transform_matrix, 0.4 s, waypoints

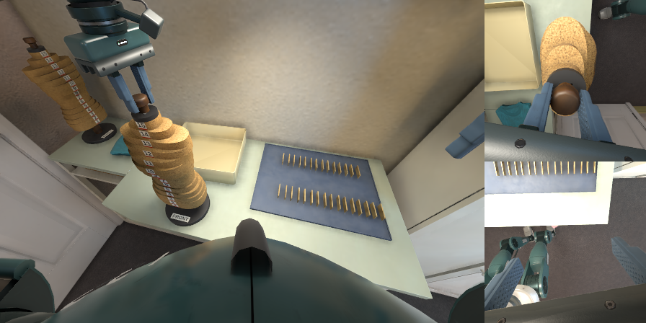R 301 -358 459, 0 0 -100, 0 -100 0, 110. L 435 224 445, 0 0 -100, -91 42 0, 31. Base. Head 2 48. Camera 108 2 633, 67 2 -74, 4 -100 0
right matrix: 1.000 -0.001 -0.001 0.301 -0.001 -1.000 -0.001 -0.358 -0.001 0.001 -1.000 0.459; gripper: 0.110
left matrix: -0.422 -0.906 0.004 0.435 -0.906 0.422 0.003 0.224 -0.005 -0.002 -1.000 0.445; gripper: 0.031
base: 0.000 0.000 0.000
head: 0.037 0.839

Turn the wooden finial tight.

right matrix: 1.000 -0.001 -0.001 0.301 -0.001 -1.000 -0.001 -0.358 -0.001 0.001 -1.000 0.460
left matrix: -0.959 -0.284 -0.008 0.435 -0.284 0.959 0.008 0.225 0.005 0.010 -1.000 0.445; gripper: 0.026
head: 0.039 0.839
